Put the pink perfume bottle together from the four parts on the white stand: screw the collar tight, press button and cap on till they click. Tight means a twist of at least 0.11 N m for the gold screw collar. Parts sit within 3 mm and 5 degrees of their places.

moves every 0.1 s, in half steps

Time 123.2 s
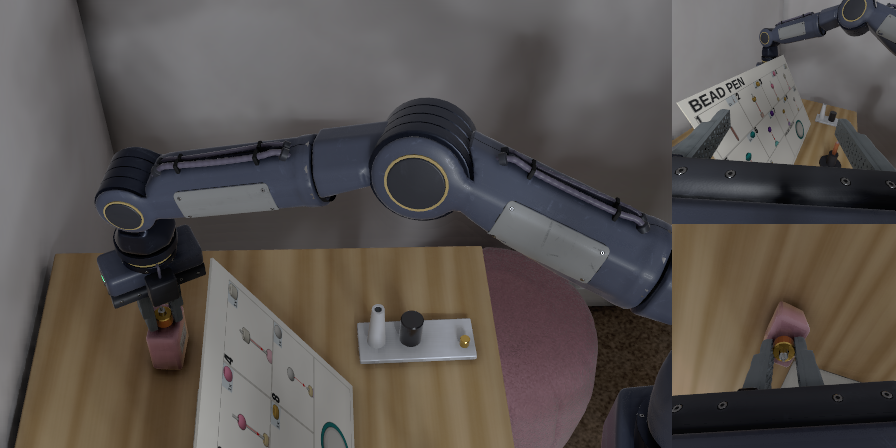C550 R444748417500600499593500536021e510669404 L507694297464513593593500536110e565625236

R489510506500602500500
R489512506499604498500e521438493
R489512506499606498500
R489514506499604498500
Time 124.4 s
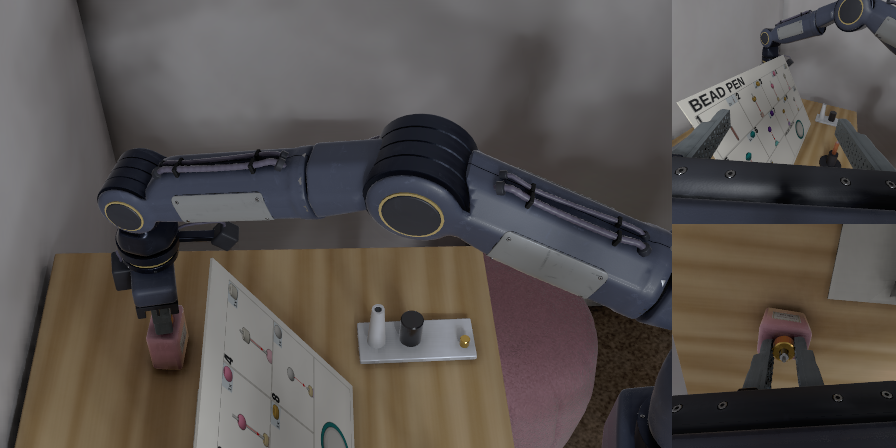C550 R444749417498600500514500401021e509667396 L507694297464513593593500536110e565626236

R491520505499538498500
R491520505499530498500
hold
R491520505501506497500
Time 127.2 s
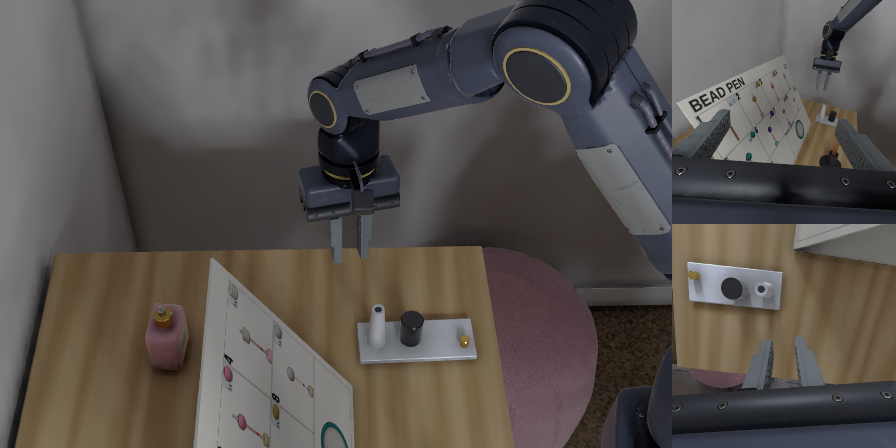C550 R501737433502599485403498477022e534630400 L507694297464513593593500536110e565626236

R593498488453570495500
R583498486454564501500
R575496488459560508500
R570496491463558510500
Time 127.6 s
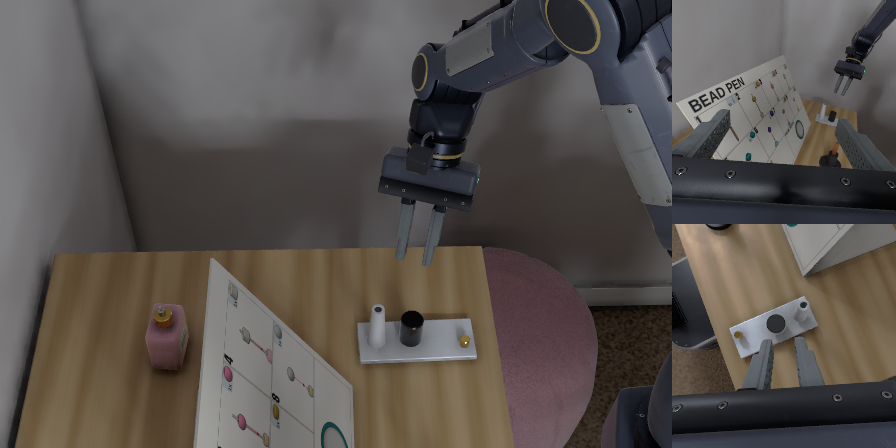C550 R521736430485588455404498528022e545627411 L507694297464513593593500536110e565626236

R571498493470558511500
R571500495479556511500
R581504492487548509500
R580512490494538505500
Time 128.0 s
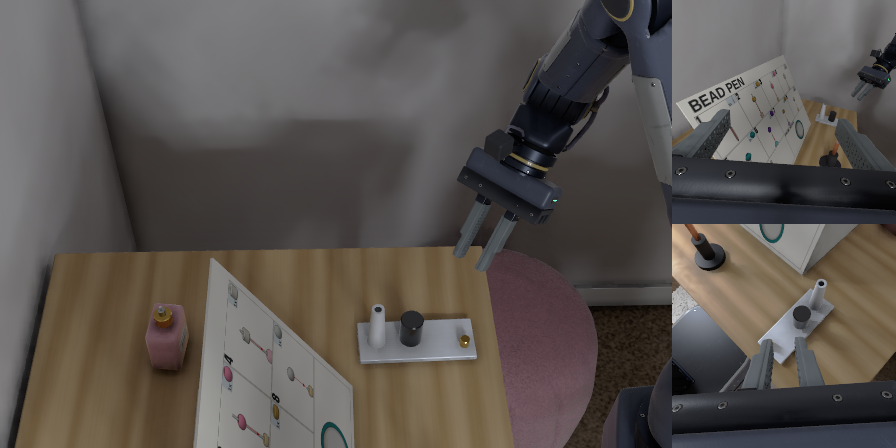C550 R541736428456577453426499568022e557625417 L507694297464513593593500536110e565626236

R562520488498524501500e532498517
R537524488
R515522490499500498500
R500514496
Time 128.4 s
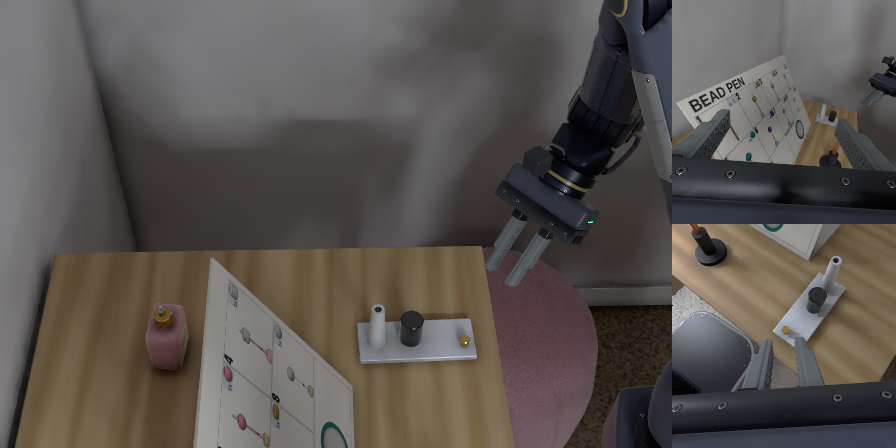C550 R548740426452576456432499573022e558626420 L507694297464513593593500536110e565626236

R497508499
hold
hold
R488520495500500500500
R477538487498500501500
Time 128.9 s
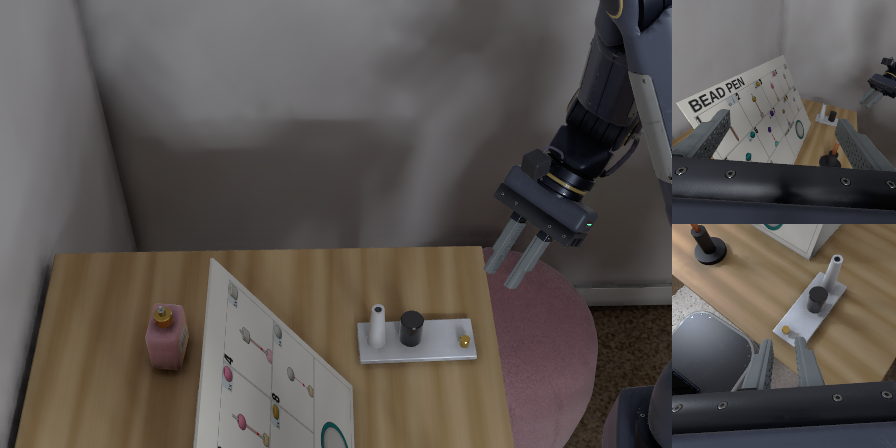C550 R547742425452576456431499573022e556628421 L507694297464513593593500536110e565626236

R469558480
R467568476
R467572472
R471566474
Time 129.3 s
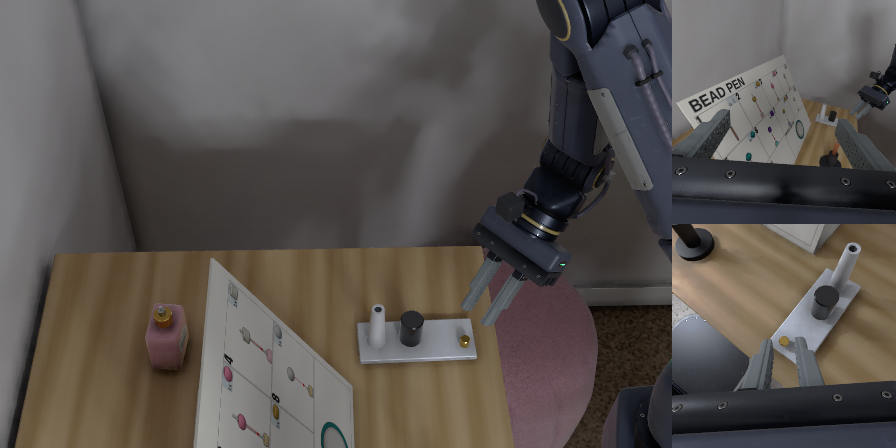C550 R540755420452575455431500573022e546639427 L507694297464513593593500536110e565626236

R479550481
R485534488
R491518496
hold
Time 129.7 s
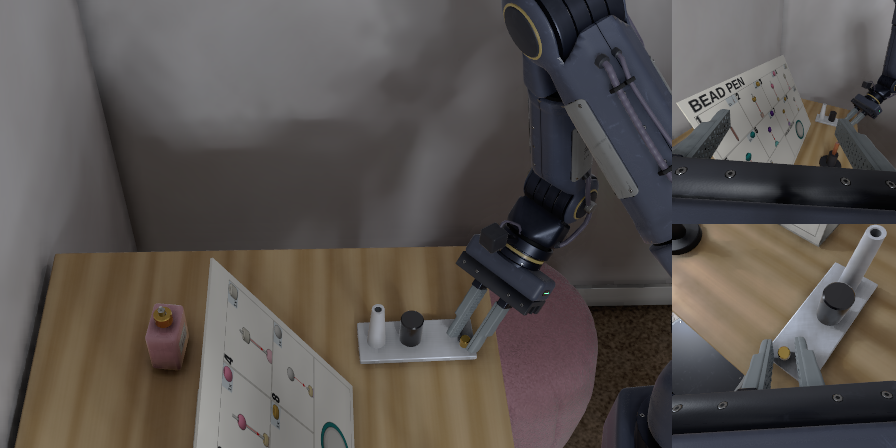C550 R537763417452575455431500573022e542645430 L507694297464513593593500536110e565626236

hold
hold
R500502500500500500485
hold
hold
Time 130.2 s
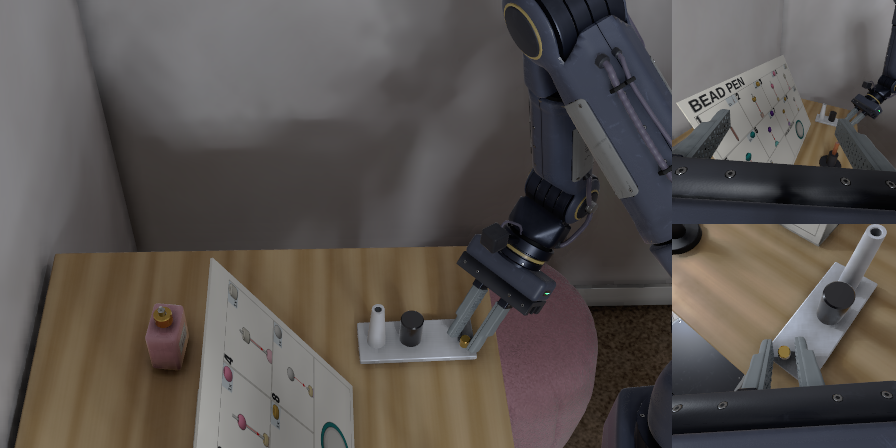C550 R537763417452575455432499573019e542645430 L507694297464513593593500536110e565626236

hold
hold
hold
R497494499
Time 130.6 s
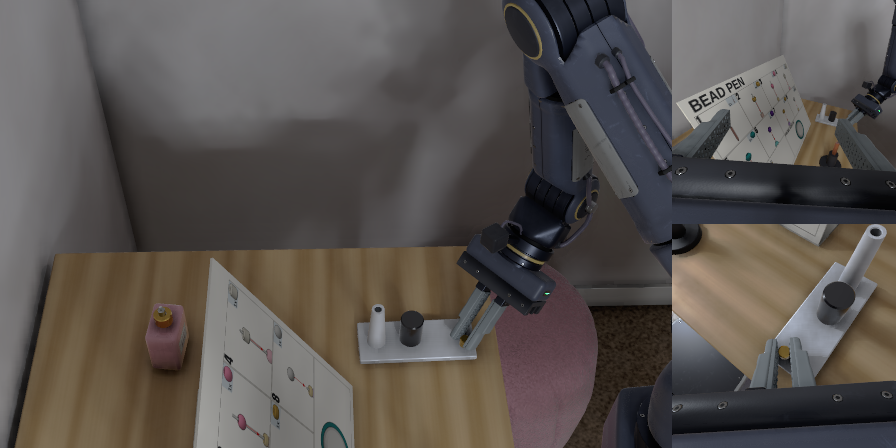C550 R537763417452575455432500573012e542645430 L507694297464513593593500536110e565626236

R496474500
R494450501
R488426502499502498500
R473412505
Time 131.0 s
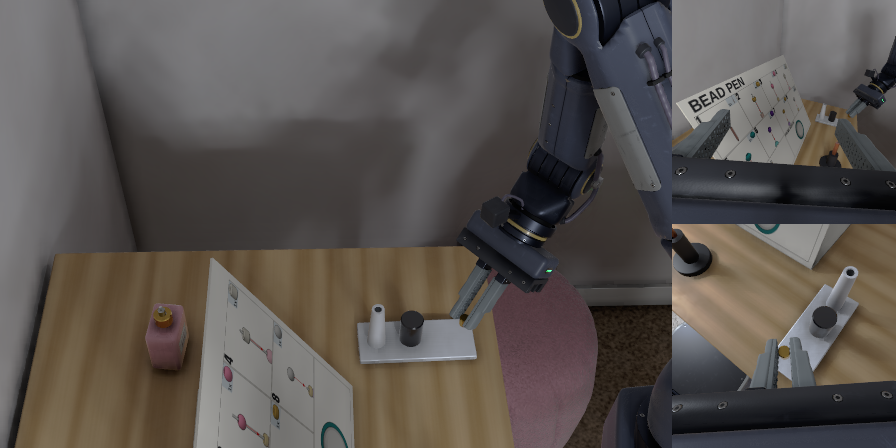C550 R536749417452576456432500574012e548634423 L507694297464513593593500536110e565626236

R458412506500504500500
R436424511500506500500
R417442514500508500500
R403464516500508500500
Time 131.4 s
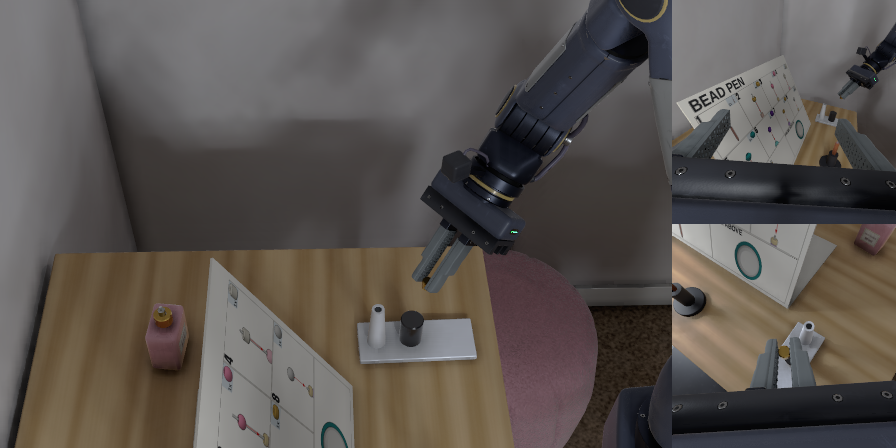C550 R521733419450576458436500577012e558621412 L507694297464513593593500536110e565626236

R397482519500508500500
R393494519500508500500e490500489
R391500520500508500500
R392502517500510500500
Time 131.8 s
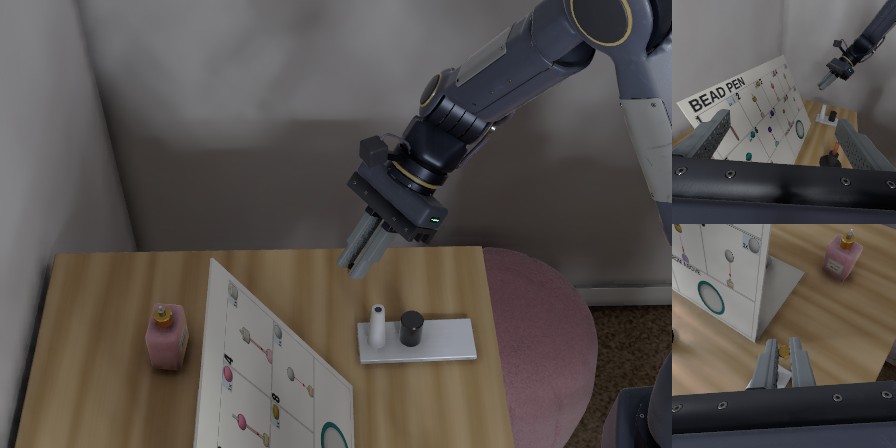C550 R498731423448576461440500580012e549624410 L507694297464513593593500536110e565626236

R391500516501510502500
R392500513501508502500
R391502511500508500500
R391502507500510500500
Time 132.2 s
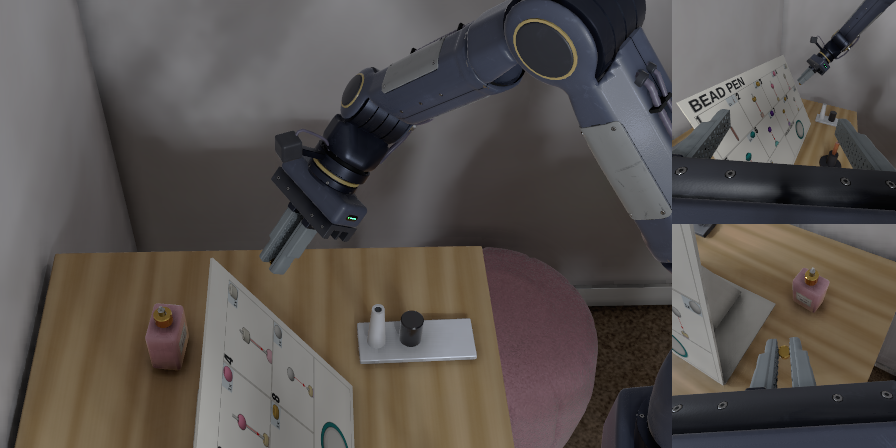C550 R478731424446576463444501583012e538631408 L507694297464513593593500536110e565626236

R390500501501510502500
R393500492503508501500
R392500482502508499500
R404504475500506500500e490500476
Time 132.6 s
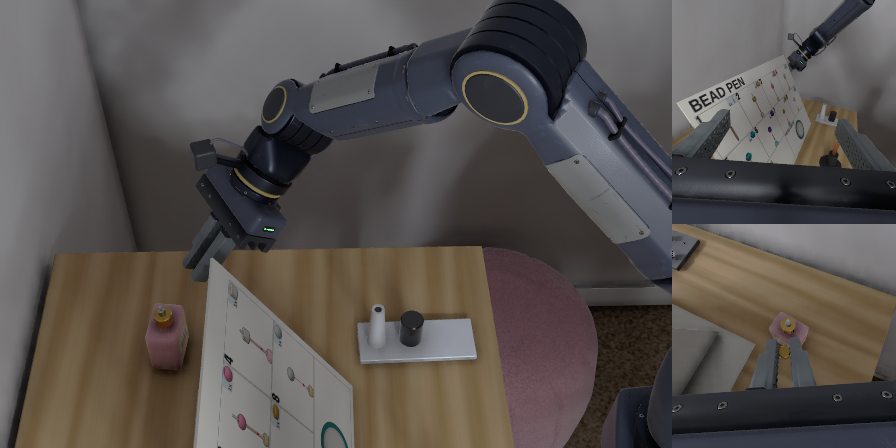C550 R452731421444576467450501587012e527639403 L507694297464513592593500536110e565626236

R418514472501504502500
R442522478
R468524490
R486520498
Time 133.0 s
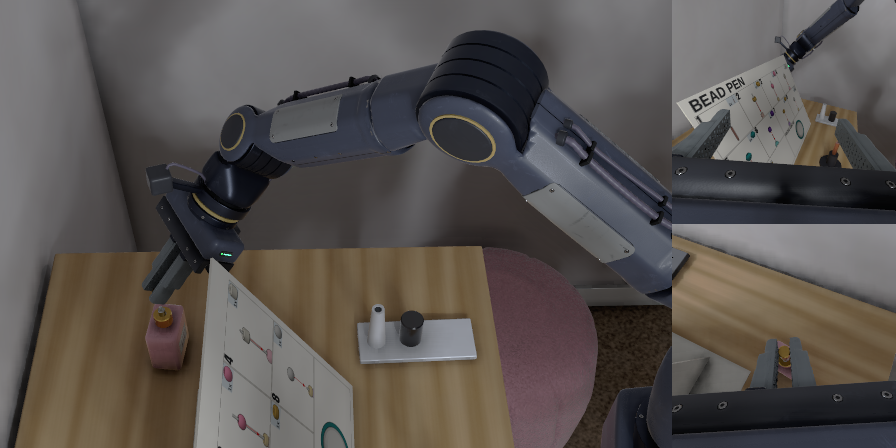C550 R443735416443576468451500587012e520646399 L507694297464513593593500536110e566626236

R495512503
R495508503
R495508503
hold
